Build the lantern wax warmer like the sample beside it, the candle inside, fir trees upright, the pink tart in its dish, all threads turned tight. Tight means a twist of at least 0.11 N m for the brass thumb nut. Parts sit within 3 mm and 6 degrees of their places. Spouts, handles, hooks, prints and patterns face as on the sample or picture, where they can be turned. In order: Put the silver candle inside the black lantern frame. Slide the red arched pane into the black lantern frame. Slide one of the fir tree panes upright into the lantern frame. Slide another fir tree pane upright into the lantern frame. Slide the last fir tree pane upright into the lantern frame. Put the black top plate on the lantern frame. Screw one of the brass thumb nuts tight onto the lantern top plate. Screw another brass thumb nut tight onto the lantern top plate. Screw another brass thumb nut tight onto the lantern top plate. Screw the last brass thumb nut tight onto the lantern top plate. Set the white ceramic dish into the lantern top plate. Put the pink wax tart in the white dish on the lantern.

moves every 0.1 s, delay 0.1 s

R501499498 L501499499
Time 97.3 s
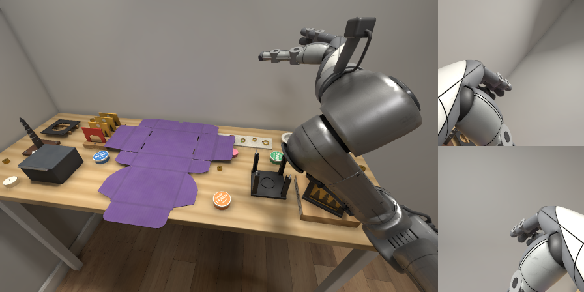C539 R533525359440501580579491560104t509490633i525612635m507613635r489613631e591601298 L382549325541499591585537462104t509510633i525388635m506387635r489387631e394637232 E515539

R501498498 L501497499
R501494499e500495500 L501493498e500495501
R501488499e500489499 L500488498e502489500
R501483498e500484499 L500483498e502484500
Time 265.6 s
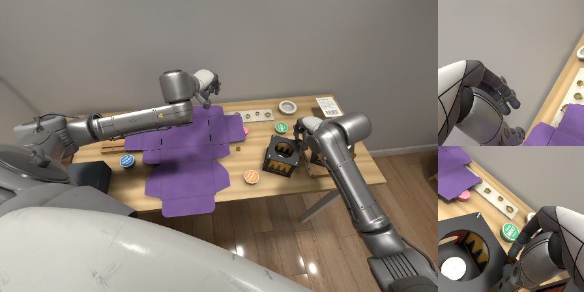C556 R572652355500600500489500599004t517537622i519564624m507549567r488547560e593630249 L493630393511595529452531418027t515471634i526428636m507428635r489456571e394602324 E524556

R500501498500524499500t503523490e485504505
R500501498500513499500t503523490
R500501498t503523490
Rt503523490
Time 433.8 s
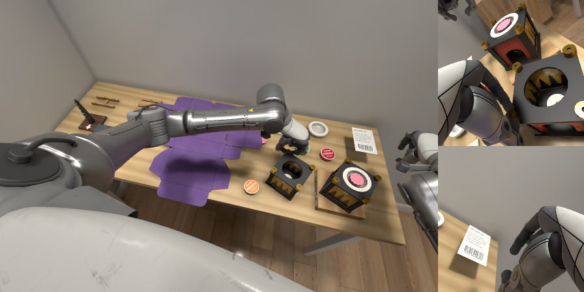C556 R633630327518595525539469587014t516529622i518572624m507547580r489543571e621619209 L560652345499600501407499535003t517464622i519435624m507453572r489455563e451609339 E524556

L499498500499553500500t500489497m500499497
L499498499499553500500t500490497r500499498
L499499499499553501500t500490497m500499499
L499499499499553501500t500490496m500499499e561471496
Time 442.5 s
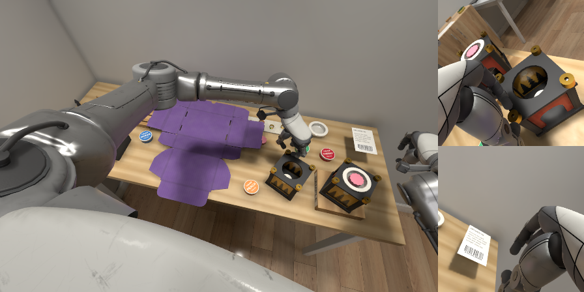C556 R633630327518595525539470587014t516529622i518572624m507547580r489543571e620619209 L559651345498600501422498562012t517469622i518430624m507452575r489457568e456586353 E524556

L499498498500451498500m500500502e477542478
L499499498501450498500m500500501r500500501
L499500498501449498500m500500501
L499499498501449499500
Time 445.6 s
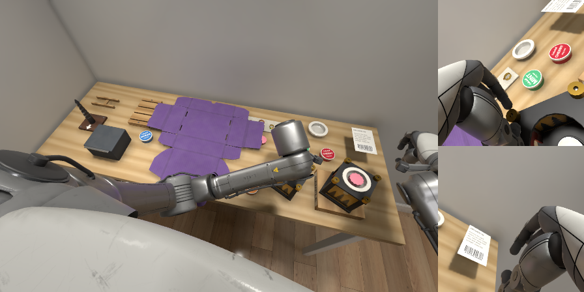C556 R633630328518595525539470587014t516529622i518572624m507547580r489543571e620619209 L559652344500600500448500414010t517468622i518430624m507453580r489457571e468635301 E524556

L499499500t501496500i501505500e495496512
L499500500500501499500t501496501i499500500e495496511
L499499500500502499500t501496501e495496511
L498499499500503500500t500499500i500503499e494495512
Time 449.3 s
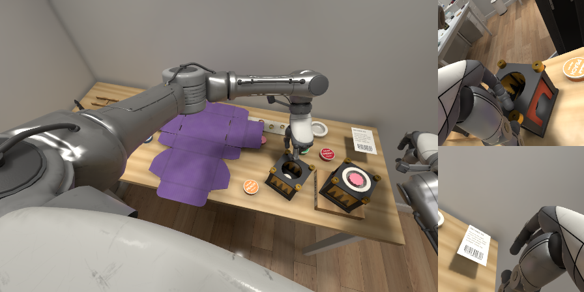C556 R633630327518595525539470587014t516529622i518572624m507547580r489543571e620619209 L560651344499600501476499597009t517467622i519431624m507452568r489455561e475585349 E524556

L498499500500449498500m500499508r500502508
L498499499500449498500m500500507r500501506
L498499498500449498500m500500506r500500504
L499500498500450498500r500500502
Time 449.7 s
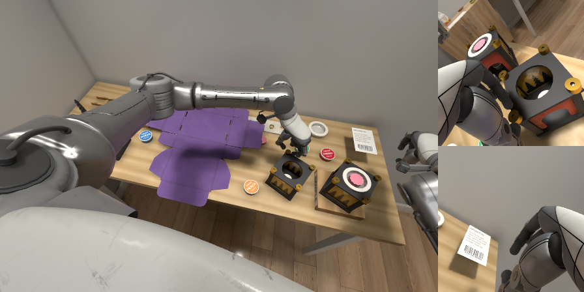C556 R633630327518595525539470587014t516529622i518572624m507547580r489543571e621619209 L560650345498600501410498544012t516469622i518429624m507453577r489457569e450596348 E524556

L499500498500450498500m500500502e488546470
L499500498501449499500r500500501
L499499498501449499500
L499499498501449499500
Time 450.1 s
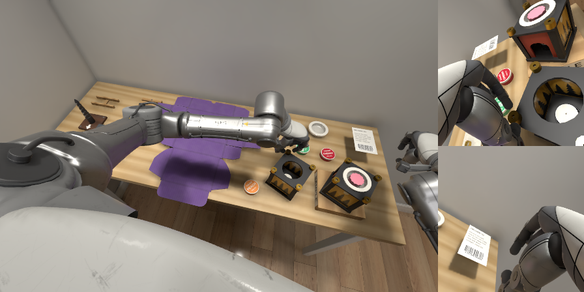C556 R633630327518595525539470587014t516529622i518572624m507547580r489543571e621618209 L560650344499600499402499479012t516469622i518429624m507453580r489457571e448610338 E524556

L499501499502450500500
L499502499502458501500
L499503498501469501500
L499502498501483501500
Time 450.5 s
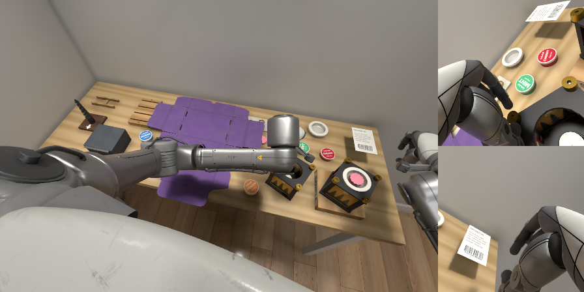C556 R633630327518595525539470587014t516529622i518572624m507547580r489543571e621618209 L559651345501600499440500420012t516469622i518429624m507453580r489456571e458625322 E524556

hold
L498499500501499500500
L498499500
Lt501498500i500502500
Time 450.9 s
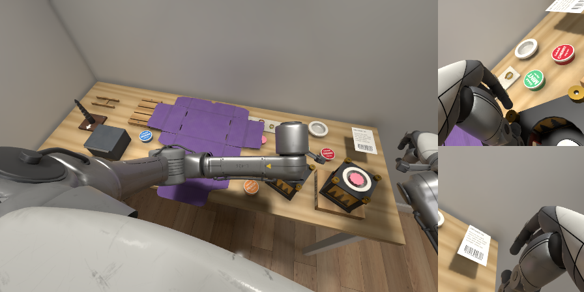C556 R633630328518595525539470587014t516529622i518572624m507547580r489543571e621619209 L559651344500600500452500412012t516469622i518429624m507453580r489456571e462627318 E524556

L499500499t501495500i500506500
L499500500
L498500500t501495500i500506500
Lt500498500i500500499
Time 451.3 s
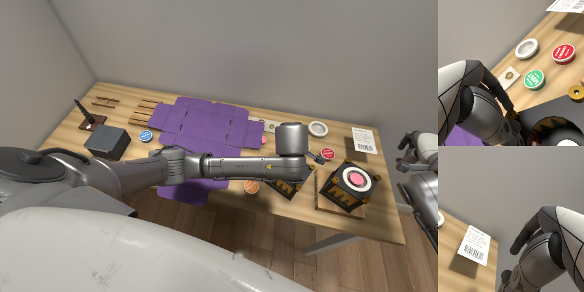C556 R633630327518595525539470587014t516529622i518572624m507547580r489543571e621619209 L559652344500600500453500412006t517465622i518433624m507453580r489456571e462627318 E524556

Lt501492497i502509495m500500499r500500499
L499500500500501500500t501484494i503518491m500500497r500500497
Lt502477490i504524487m500500496
L498499500500501500500t502478491i504522488r500500497
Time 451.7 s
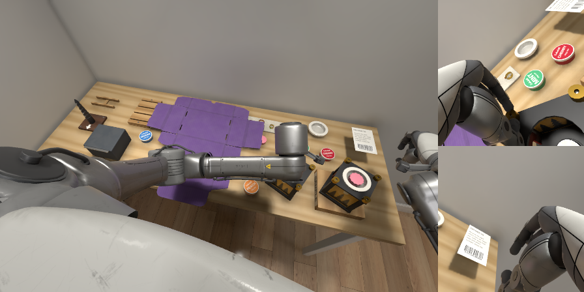C556 R633630327518595525539470587014t516529622i518572624m507547580r489543571e620619209 L559652344500600500452500412003t517464622i519435623m507453578r489456569e462627318 E524556

L498499499500503500500t502478491m500500497r500500497
L499499499500506500500t502480492i502520489m500500497r500500497
L499499499500512500500t501486495i500515493m500500497r500500497e491493511
L499499500500519500500t501491497i499510496m500500497r500499497
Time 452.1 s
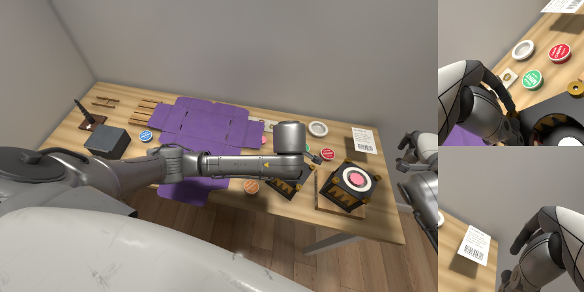C556 R633630327518595525539470587014t516529622i518572624m507547580r489543571e621619209 L559652344500600500446500416003t517463622i521435624m507453574r489456566e461626319 E524556

L499500500500529500500t501490497i500511495m500500497r500499497
L499500500500537500500t501487496i502514494m500500497r500499497
L499500501499541500500t502484494i503516492m500500497e476471533
L499500501499541499500t502482493i504518491m500499498r500499498
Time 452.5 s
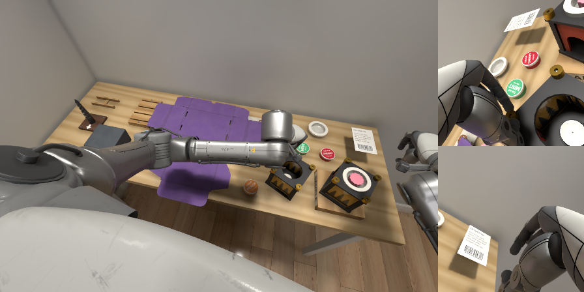C556 R633630328518595525539469587014t516529622i518572624m507547580r489543571e621619209 L560652345499600501414500450003t517463622i518435624m507453570r489455562e452620328 E524556

L499500500499541499500t502480492i504519490m500499498
L499500499499542500500t502478491i503521488m500499499r500498499
L500500499499541500500t503478491m500499499
L499499501499541500500t503478491
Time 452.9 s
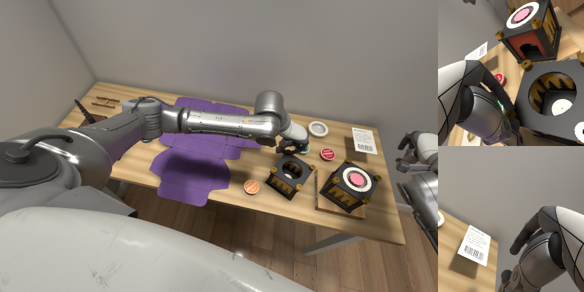C556 R633630327518595525539469587014t516529622i518572624m507547580r489543571e621619209 L560652344499600501401499510003t517463621i519436624m507452568r489454560e447604343 E524556

L499500501499541500500t503478491
L500500501499541500500t503478491e531475511
L500500501500541500500t503478491
L500500500500542500500t503478491
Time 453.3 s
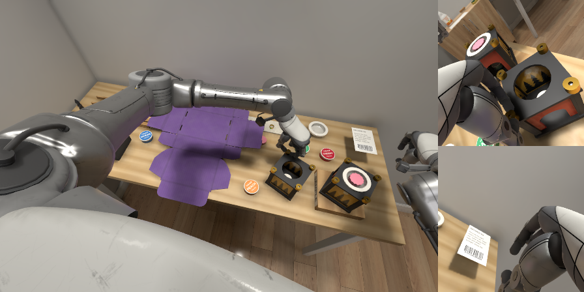C556 R633630327518595525539469587014t516529622i518572624m507547580r489543571e621619209 L560652345500600500425500566003t517463621i519436624m507451568r489453560e456589351 E524556

L500500500500542500500t503478491
L500500500500540501500t503478491
L500500499500534501500t503478491
L499500499500526501500t503478491
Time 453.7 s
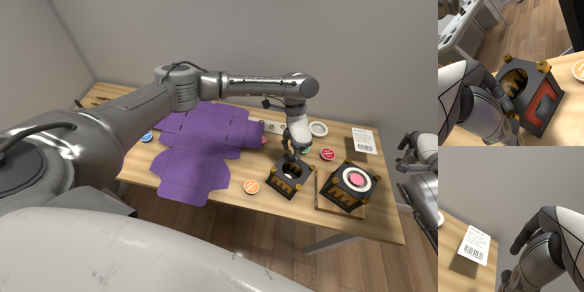C556 R633630327518595525539470587014t516529622i518572624m507547580r489543571e620619209 L560652345500600500476500597003t517463621i519436624m507451568r489453560e473584350 E524556

L499500499500514501500t503478491
Lt502478491
L498500499500501500500t502478491
Lt502478491
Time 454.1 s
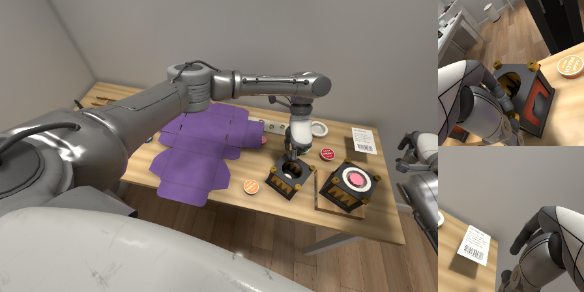C556 R633630327518595525539470587014t516529622i518572624m507547580r489543571e620619209 L560652344500600500493500600003t517463621i519436624m507451568r489453560e480583348 E524556

Lt502478491
Lt502483494i503516492
Lt501494499i501506498
Lt500501500i500499500
hold
Lt500501500
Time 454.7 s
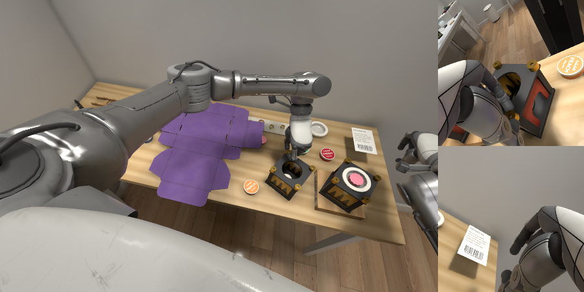C556 R633630327518595525539470587014t516529622i518572624m507547580r489543571e620619209 L560652344500600500494500600005t517464622i518434624m507451568r489453560e481583348 E524556

Lt500501500i500499500
Lt500503500i500497500
Lt499504500i499496500
Li499496500
Lt500501500i499497500
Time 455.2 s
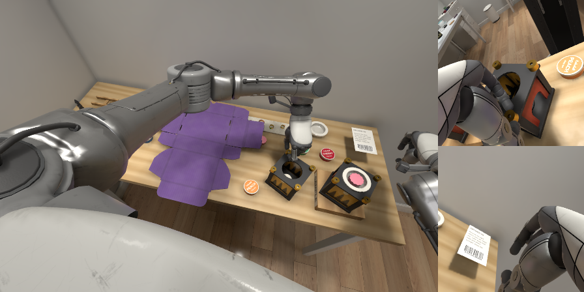C556 R633630327518595525539470587014t516529622i518572624m507547580r489543571e620619209 L560653344500600500494500600010t517467622i518432624m507451568r489453560e481583348 E524556

Lt500499500
L499497499
L499496499
L500497500m500501504r500502504
